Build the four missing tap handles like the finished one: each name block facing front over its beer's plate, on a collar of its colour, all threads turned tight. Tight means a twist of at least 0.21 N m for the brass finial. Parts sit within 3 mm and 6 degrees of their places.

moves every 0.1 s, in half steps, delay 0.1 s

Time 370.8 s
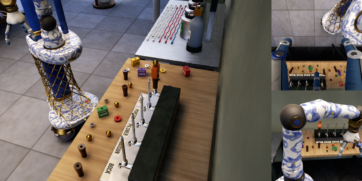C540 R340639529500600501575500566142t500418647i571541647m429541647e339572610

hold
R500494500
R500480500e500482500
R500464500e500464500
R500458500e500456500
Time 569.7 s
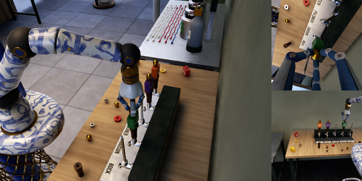C540 R492658405499600501588502453023t500480647i516509646m482508646e413581405

R504502497500606500500
R504502497500606500500i491498496m510496496
R504500497500606500500
R503500499500606500500
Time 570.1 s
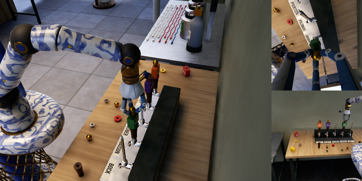C540 R492658405499600501527501404023t500480647i514510646m480508646e413580410

R503500499500606500500
R503500499500606500500t500509496i493496496m512496495
R503500499500606500500
R503502499500606500500i493494496
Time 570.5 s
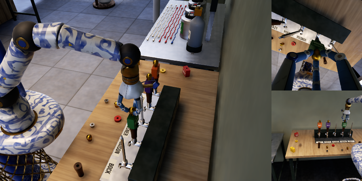C540 R493658405499600501450500414023t500482646i514511646m480509646e414580414

R503502499498596499500
R503500499500582500500
R503500499500558500500
R503500499500526500500
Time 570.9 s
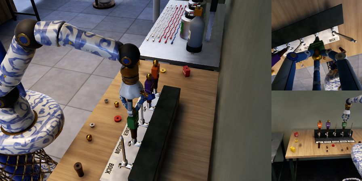C540 R492658404499600501405500468023t500483646i516511646m481511646e414580417

Rt499506497i490493495
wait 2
R500500500
hold
Rt499506497i491494496m511493495
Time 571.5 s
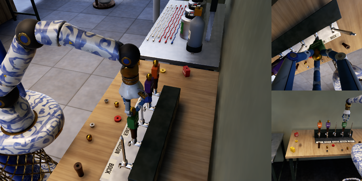C540 R492658404499600501402500479023t500482646i516511646m482511646e414580418

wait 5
R502500501500498500500t500505498i493496497m508495496
R504500500500492500500t500501499i498499499m502499499
R504500500498468499500t500499500i501500500m499500500
R502500501498442499500t500498500i502500500m499500500
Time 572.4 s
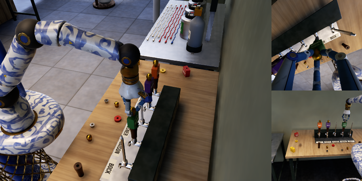C540 R492658404499600501403499476024t500482646i516511646m481511646e414580418

R500502500500418500500t500497500m499501500
R501500498501404498500t500497500i502500500m499502500
R501500498501398498500
R500500500500396500500
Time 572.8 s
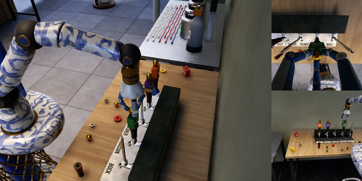C540 R493658404499600500432500427029t500479646i518512646m478512646e414580415

R500500500500396500500t500499500
R500498500501396498500
R498498499501396498500t500498501i501500500
R498500499498396499500i502500500m501499500
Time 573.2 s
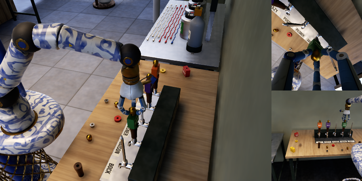C540 R493658405499600501505501400031t500478646i519512646m478513646e413580411

R500500500498396499500
R500498500500396500500t500499500
R501498498500396500500
R501500498500396500500
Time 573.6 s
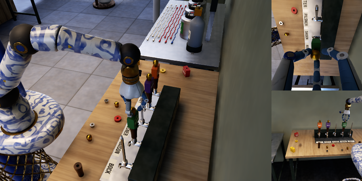C540 R493658405499600500576501435033t500476647i521512646m479512646e413580408

R500500500500396500500e499504475
R500500500501396498500t500501499
R498500499501396498500
R500500500500396500500t500501499
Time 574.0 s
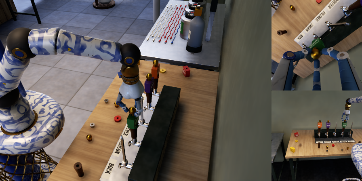C540 R493658404500600501600500509033t500475647i521512646m479512646e413581403

R500500500498396499500t500501500
R500500500498396499500t500500501
R500500500500396500500
R500500500500396500500m499500500
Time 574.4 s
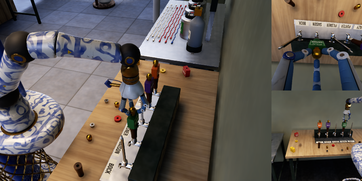C540 R493658404500600500563500578033t500476646i521512646m479512646e413582399

R498498499500396500500t500499500
R498498499500396500500
R500500500501396498500e501512474
R500500500501396498500t500503500i498498500m502499500
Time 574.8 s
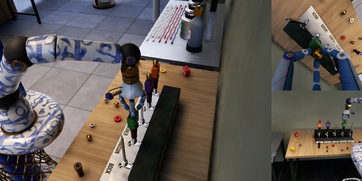C540 R493658404499600500487499599034t500475647i521513647m478512646e413584395

R499500497498396499500t500505500i500499500m504498500
R500500500498396499500t500505500
R500500500500396500500t500505500i501500500m504498500
R500500500501400498500t500505500m504498500
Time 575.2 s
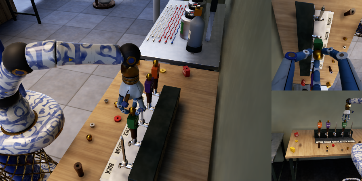C540 R493658405499600500420499560029t500479647i521512647m481511646e414586390

R500500500501412498500t500505500m501501500
R499500497500434500500t500505500
R499500497500490500500t500501499i498499499m504500498e502506492
R498500499500546500500t500503498i493497498m511496496
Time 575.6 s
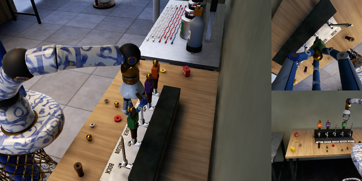C540 R493658405500600500400500498027t500484647i522512647m479510647e414589386

R498500499500582500500t500506496i490495496m514494494
R498500499499600502500t500508496i490494496m514492494
R500498500501606503500i491496496
R500498500502608501500i490496496
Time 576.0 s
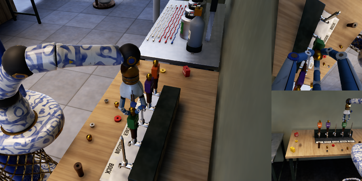C540 R493658404499600500413499550023t500484646i519510646m482511647e414587389

R500498500500606500500i489497496m511491495
R501498503500606500500m510491495
R501498503500606500500
R501498503500608500500
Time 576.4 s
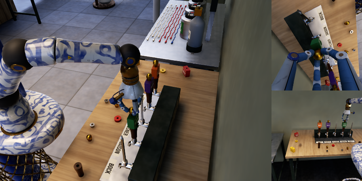C540 R492658404500600501477499597022t500484646i520509646m483510647e413584394

R504498502500608500500i487499496m509491495
R505498503502606501500
R505498503502606501500
R505500503500606500500i487500495m508492495
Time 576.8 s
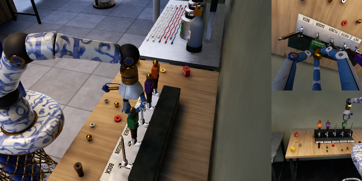C540 R492658404499600501556500583023t500483646i520508646m483509646e412582399

R508500502500606500500e502498514
R508498502500606500500
R507498499500608500500t500511496i489502496m508494496
R507500499500608500500
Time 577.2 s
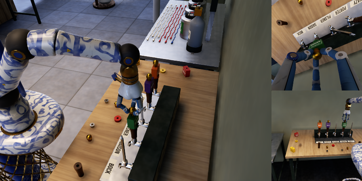C540 R492658405499600500599501516023t500481647i519508645m482507646e413581403

R507500499500606500500i491499497
R507500499500606500500i493497497m509496496
R507500499500606500500
R505500498498606499500i496496498
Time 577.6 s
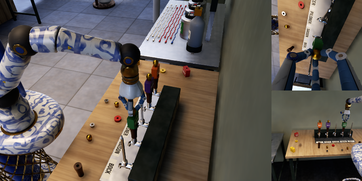C540 R492658405499600501578502438023t500480648i516511645m481506647e413580407

R505500498498608499500
R505500498500608500500
R505500498500606500500t500512495i497494498m512496495
R505500498498606499500
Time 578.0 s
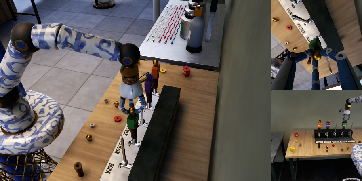C540 R492658405499600501508501400023t500481647i515511645m480506647e413580412

R505500498498606499500i498493498
R505500498500606500500
R505500498500606500500t500511495i497491497
R504500497500604500500t500508496i497494498m509495496
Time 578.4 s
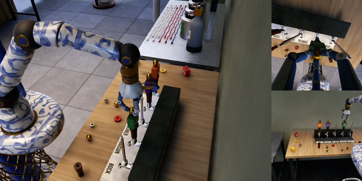C540 R492658405499600501432500426023t500483647i516512645m481508647e414580416

R504500497500592500500t500502499i499498499m503498499e503502508
R504500497499572502500t500499500i499500500m499499500
R504500497500540500500t500498500i500501500m498499500
R503502499500512500500t500497500i501501500m498499499
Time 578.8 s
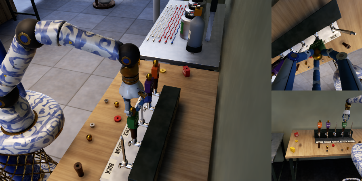C540 R493658405499600500401499486025t500482647i518512646m481510648e414580418

Rt500497500i502501499m498499499
Rt500494500i504502500m497501499
Rt500495500i505501501m498502500
Rm500502500
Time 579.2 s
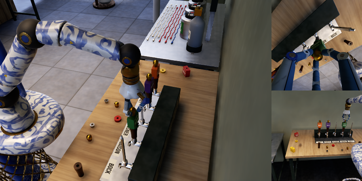C540 R493658404500600500400500492030t500479647i519514645m478510647e414580419

R497500501i502499501
R495500502500496500500i499498501
R497498501500470500500i499498500m501501500
R500498500500442500500
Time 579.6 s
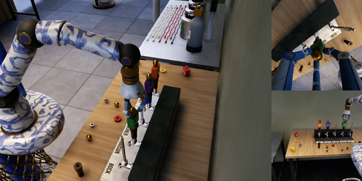C540 R492658405499600500400499490036t500475647i523514647m477512647e414580419

R500500500500418500500
R500500500501400498500
R500498500501394498500
R498498499498394499500
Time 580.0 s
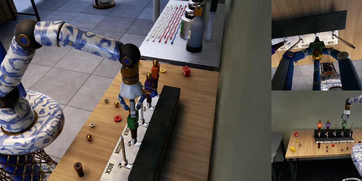C540 R492658405499600501423500436035t500475647i522512646m478513647e414580416

R500500500498394499500
R500500500501394498500
R501500498501394498500
R499500497500394500500
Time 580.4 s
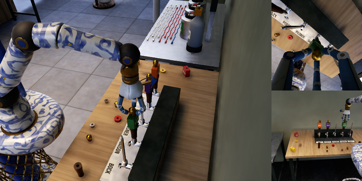C540 R492658405500600500495500400034t500475647i522512646m478513647e413579412

R500500500500394500500
R500498500500394500500
R500498500500394500500
R500500500501394498500
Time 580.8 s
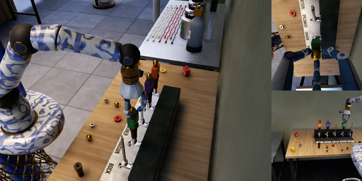C540 R492658405499600500569501428034t500475647i522512646m478513647e413580408

R500500500501394498500e497502474
R498500499498394499500
R498500499498394499500
R500500500500394500500
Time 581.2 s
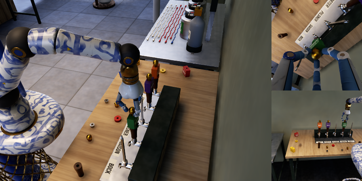C540 R492658405500600500600500501034t500475647i522512646m478513647e412580404

R500500500500394500500
R500500500500394500500
R500500500500394500500
R500500500501394498500
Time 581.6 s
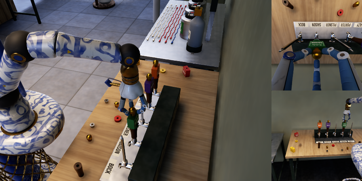C540 R492658405499600500567500574034t500475647i522512646m478513647e413582400

R500500500501394498500
R498498499498394499500e501510474
R498500499498394499500
R500500500501394498500t500503500i498499500m503498500
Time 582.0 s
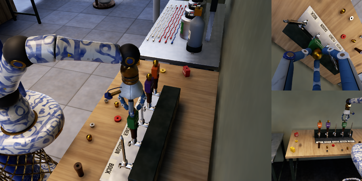C540 R492658405499600500492500600034t500475647i522512646m478513647e413583394

R500500500500394500500t500506500i496498500m505497500
R501500498500394500500
R500500500501394498500t500506500i496498500m505497500
R498500499501396498500t500506500i501500500m501499500
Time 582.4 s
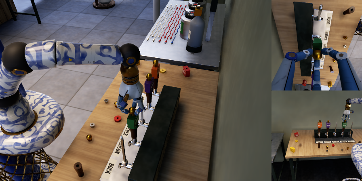C540 R492658405499600500421499562027t500480647i520511647m481511647e413586390

R498500499498410499500t500503500i501500500m501500499
R500500500500434500500t500504498i496497498m507498497
R498500499500490500500t500506496i491495496m513496494
R498500499500546500500t500508495i488493494m516494493
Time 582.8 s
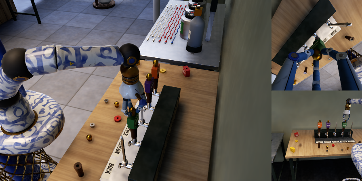C540 R493658405499600500400499500025t500482647i519511647m480509647e414589386

R498500499500582500500t500508496i489495495
R498498499500600500500
R498498499499606502500i489497496m513493495e499490517
R500498500499606502500
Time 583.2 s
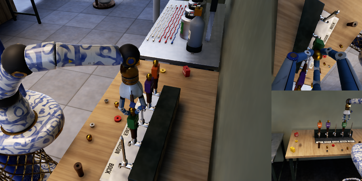C540 R492658405500600500420500560023t500483646i518509646m482510647e413586390

R500498500502606501500
R499498502500606500500
R499500502500606500500i487498495m512492494
R501500503500606500500
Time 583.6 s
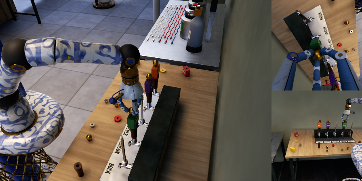C540 R492658404499600500479499598023t500483646i519509646m483510647e413584394

R501498503500608500500
R504500502501608503500
R504500502502606501500
R504500502500606500500
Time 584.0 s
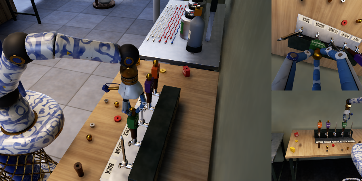C540 R492658404499600501557500582023t500482646i519508646m483509647e412582399

R504500502500608500500i486500495m511493494
R504500502500608500500
R504500502500606500500
R504500500502606501500
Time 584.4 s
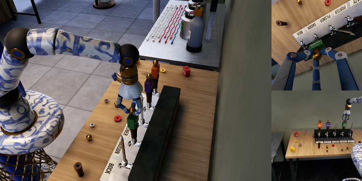C540 R492658405500600500599500514023t500481647i518508646m482508647e412580404

R504500500502606501500
R504500500500606500500
R505500498500606500500
R504500497500608500500i489499496m514496494e503502512
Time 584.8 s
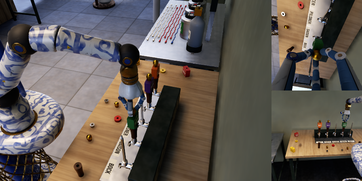C540 R492658405499600501578501438023t500481647i517509646m481507647e413579408

R504500497500608500500
R504500497500606500500
R503500499500606500500
R503500499500606500500
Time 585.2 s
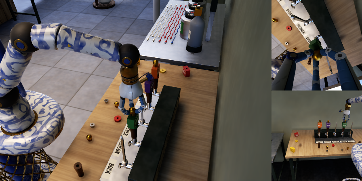C540 R492658405499600501507501400023t500482647i517509646m481508647e413580412

R502500496499606502500
R501500498499606502500
R501500498500608500500
R501500498500604500500t500506498i492498497m511496496
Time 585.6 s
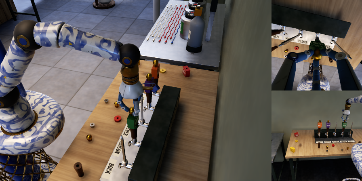C540 R492658405499600500432500427023t500483646i517510646m481509647e414580416

R501500498500590500500t500502499i497499499m504498499
R500500500500572500500t500499500i500501500m499500500
R500500500500542500500t500498500i501501500m499500500
Rt500498500i501501500m498500500
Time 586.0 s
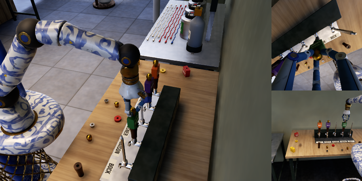C540 R492658405500600500401500487024t500482647i518510647m481510648e414580419

Rt500497500i501501500m498500500
Rt500496500i503502500m496502500
hold
Rt500497500m498501500
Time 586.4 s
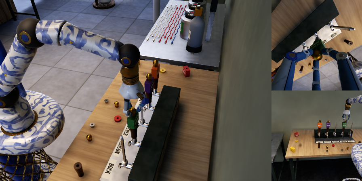C540 R493658405500600500400500493030t500479647i520511647m478510648e414580420

R498500499t500498500i500501500m501501499
R497500501
R496498500500496500500t500499500
R497498501500470500500i500499500m501501500
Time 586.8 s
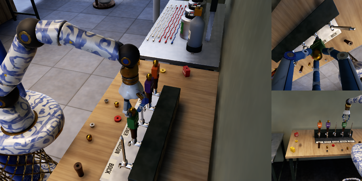C540 R492658405500600500400500492034t500476647i522513647m477512647e414580420

R498500499500442500500
R500500500500418500500
R500500500500402500500
R500500500500396500500
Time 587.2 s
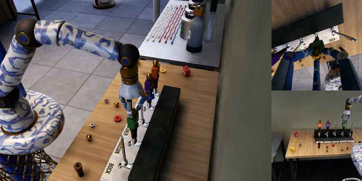C540 R492658405499600500412500453034t500475647i522512647m478513647e413580418

R500498500501394498500
R498498499501394498500e495496473
R499500497498392499500
R501500498500392500500
